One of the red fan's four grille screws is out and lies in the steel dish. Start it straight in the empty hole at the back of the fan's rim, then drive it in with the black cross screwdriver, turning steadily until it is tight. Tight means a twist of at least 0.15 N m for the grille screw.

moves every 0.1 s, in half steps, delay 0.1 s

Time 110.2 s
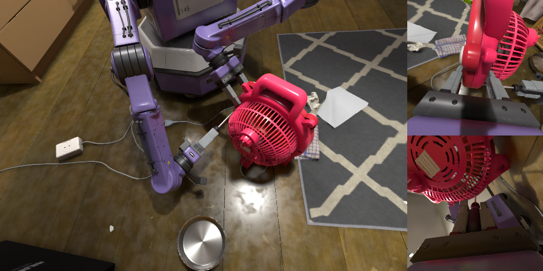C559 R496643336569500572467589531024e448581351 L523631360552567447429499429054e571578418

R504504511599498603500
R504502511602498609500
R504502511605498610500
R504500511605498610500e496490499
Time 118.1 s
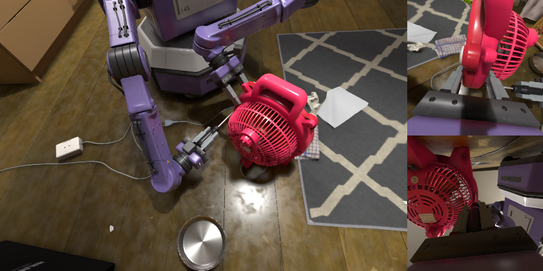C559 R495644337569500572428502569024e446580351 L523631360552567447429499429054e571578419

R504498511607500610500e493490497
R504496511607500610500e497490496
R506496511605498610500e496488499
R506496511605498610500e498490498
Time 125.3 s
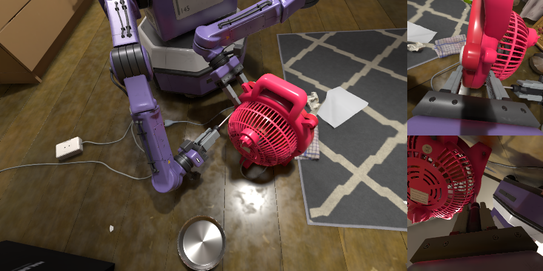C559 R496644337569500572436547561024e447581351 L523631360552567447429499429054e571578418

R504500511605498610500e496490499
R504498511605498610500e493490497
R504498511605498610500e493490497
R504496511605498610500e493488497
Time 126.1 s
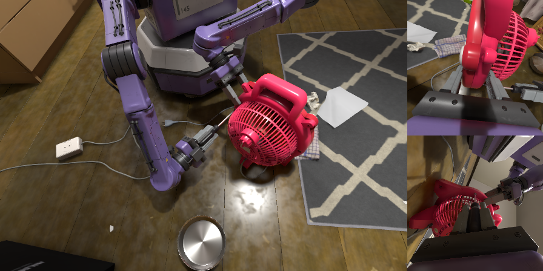C559 R495643338569501572471409529024e443578350 L523631360552567447429499429054e571578418

R507494507607498610500e496496499
R509496506607498610500
R509496506606500608500
R509496506604500608500
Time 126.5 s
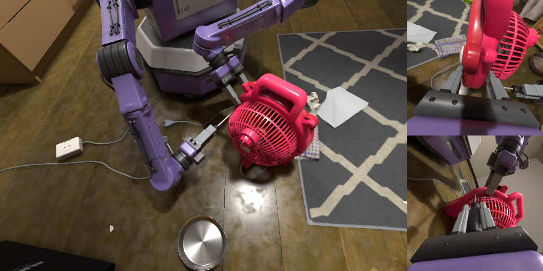C559 R495642338569501573519403483024e442577350 L523631360552567447429499429054e571578418

R511496506605500610500e498496498
R511496504605498610500
R513498504607498610500
R513500504607498610500e500506502
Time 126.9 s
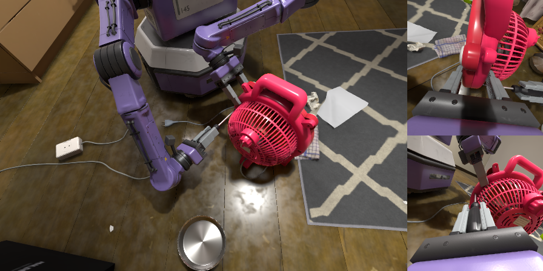C559 R495641338569501573566456439024e440578349 L523631360552567447429499429054e571578418

R513500504607500610500e504504501
R511502504605500610500
R511502504605500610500
R511504504605500610500
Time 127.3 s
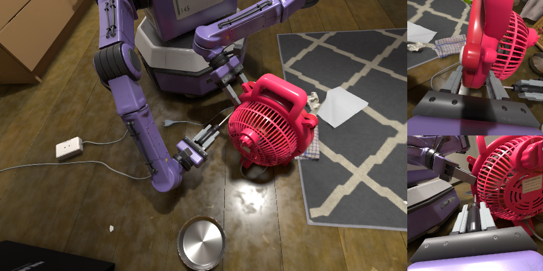C559 R496641337568500573571523433024e440578349 L523631360552567447429499429054e571578418

R511504504607500610500
R511506506607500610500e502506502
R509506504602500605500e504508501
R499504496576498577500
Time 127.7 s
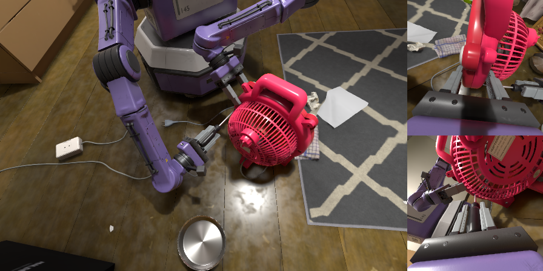C559 R497642337569500573539584463024e439580349 L523631360552567447429499429054e571578418

R492502489541498543500
R490500488492500491500
R490496492451500448500
R493494495421502415500
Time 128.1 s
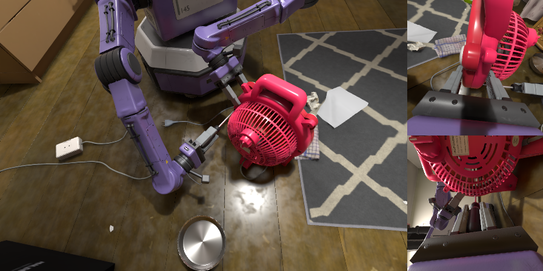C559 R496643335569500573514598487024e438582349 L522631360553567447430499429054e570577418

R496494501405500400500e504492499
R496494503400500395500
R496496503398500393500
R496496503398500393500e508490498
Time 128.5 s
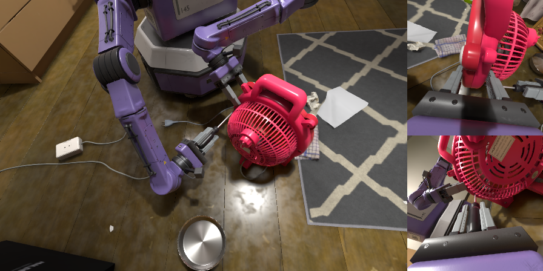C559 R495642335568500573552571452024e438581349 L522631360553567447430499429054e570577418

R497498505398502393500
R497498505398500391500
R497500505398500391500e509490502
R497502505398500391500
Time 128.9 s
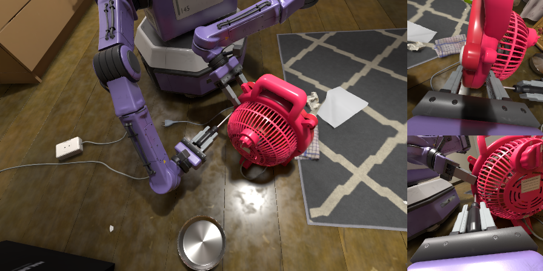C559 R495641336568500573573502432024e439579349 L522631360553567447430499429054e570578418

R497502505398500393500
R496502503398500391500
R496504503398500393500e511498502
R496506503398500391500
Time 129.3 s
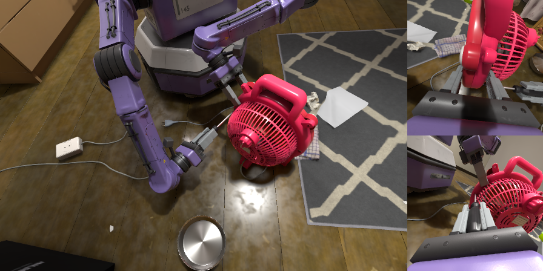C559 R494642336568500573553432450024e440579349 L522631360553567447430499429054e570578418

R498506502398500393500
R500506500398500391500
R500504500398500391500e515504503
R502504500398500391500
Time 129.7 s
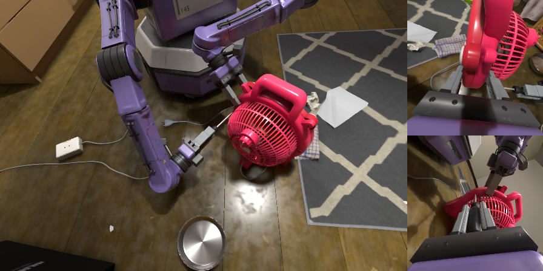C559 R494643337568500573496400504024e441580350 L522631360553567447430499429054e570578418

R502504500398502393500
R504504497398502393500
R504504497398502393500
R504504497398500391500e511508506
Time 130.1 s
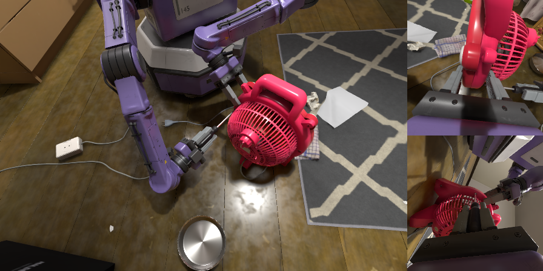C559 R494643337569500573452425546024e443580350 L522631360553567447430499429054e570578418

R504502497398500391500
R506500497398500391500
R505500495398502391500e515506505
R505500495398502393500
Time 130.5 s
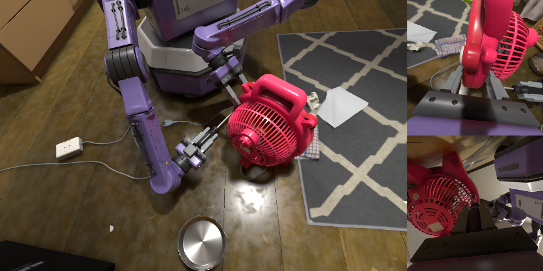C559 R495644336568500573427493568024e444581351 L522631360553567447430499429054e570577418

R504498497398502393500
R504496497398502393500
R504494497403500396500e518500507
R504496501426500423500
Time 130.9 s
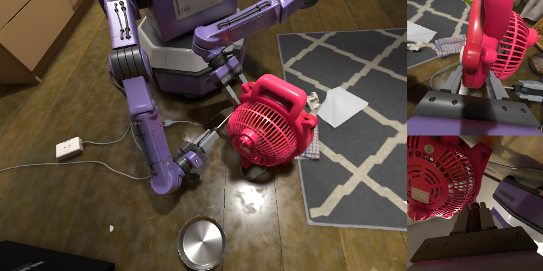C559 R495644336569500573445564553024e446582351 L522631360553567447430499429054e570578418

R507498505
R510500510
R515498513
hold
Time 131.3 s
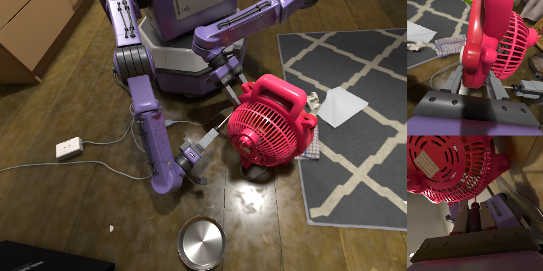C559 R496643336569500573471592528024e449582352 L522631360553567447430499429054e570578418

R510500510
R508500509
hold
hold
